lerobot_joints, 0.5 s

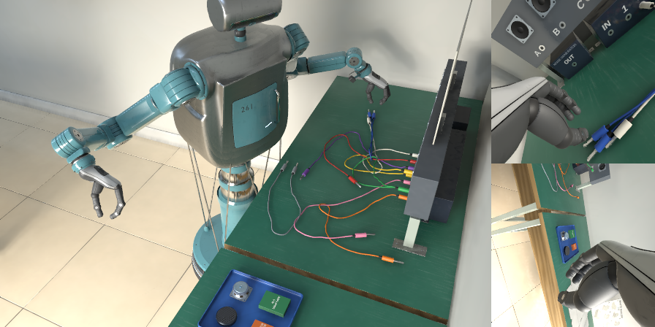R joints -38 28 88 115 95 -89 -88, 181 -595 225, 35 -39 -85, 74 67 -1, 25, tips 15 27 124, 21 67 125, 4 67 125. L joints -33 22 63 114 47 -64 -4, 196 628 84, 1 7 -100, -81 -59 -4, 25, tips 15 -27 124, 21 -66 125, 4 -67 125. Torso joints 291. Base. Camera 1163 -872 1114, -62 49 -62, 65 76 -4
{"right_j1.pos": -38.3, "right_j2.pos": 28.3, "right_j3.pos": 87.7, "right_j4.pos": 114.9, "right_j5.pos": 94.9, "right_j6.pos": -88.8, "right_j7.pos": -88.0, "right_grip.pos": 26, "right_thumb_x.pos": 15.0, "right_thumb_y.pos": 26.9, "right_thumb_z.pos": 124.4, "right_index_x.pos": 21.1, "right_index_y.pos": 66.7, "right_index_z.pos": 125.1, "right_middle_x.pos": 4.2, "right_middle_y.pos": 66.8, "right_middle_z.pos": 125.0, "left_j1.pos": -33.3, "left_j2.pos": 21.7, "left_j3.pos": 63.3, "left_j4.pos": 113.7, "left_j5.pos": 46.7, "left_j6.pos": -64.0, "left_j7.pos": -3.7, "left_grip.pos": 26, "left_thumb_x.pos": 15.1, "left_thumb_y.pos": -26.7, "left_thumb_z.pos": 124.1, "left_index_x.pos": 21.5, "left_index_y.pos": -66.2, "left_index_z.pos": 125.2, "left_middle_x.pos": 4.1, "left_middle_y.pos": -66.8, "left_middle_z.pos": 125.2, "t1.pos": 291.3, "forward.pos": 0.0, "left.pos": 0.0, "turn_left.pos": 0.0}

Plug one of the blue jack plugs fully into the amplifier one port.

{"right_j1.pos": -38.3, "right_j2.pos": 28.3, "right_j3.pos": 87.7, "right_j4.pos": 114.9, "right_j5.pos": 94.9, "right_j6.pos": -88.8, "right_j7.pos": -88.0, "right_grip.pos": 26, "right_thumb_x.pos": 14.8, "right_thumb_y.pos": 27.0, "right_thumb_z.pos": 124.5, "right_index_x.pos": 20.9, "right_index_y.pos": 67.5, "right_index_z.pos": 124.8, "right_middle_x.pos": 4.4, "right_middle_y.pos": 66.9, "right_middle_z.pos": 125.0, "left_j1.pos": -32.3, "left_j2.pos": 20.4, "left_j3.pos": 61.5, "left_j4.pos": 111.1, "left_j5.pos": 44.5, "left_j6.pos": -61.2, "left_j7.pos": -4.4, "left_grip.pos": 25, "left_thumb_x.pos": 14.9, "left_thumb_y.pos": -26.9, "left_thumb_z.pos": 124.3, "left_index_x.pos": 21.1, "left_index_y.pos": -66.9, "left_index_z.pos": 125.1, "left_middle_x.pos": 4.2, "left_middle_y.pos": -67.4, "left_middle_z.pos": 125.3, "t1.pos": 291.3, "forward.pos": 0.0, "left.pos": 0.1, "turn_left.pos": 0.0}
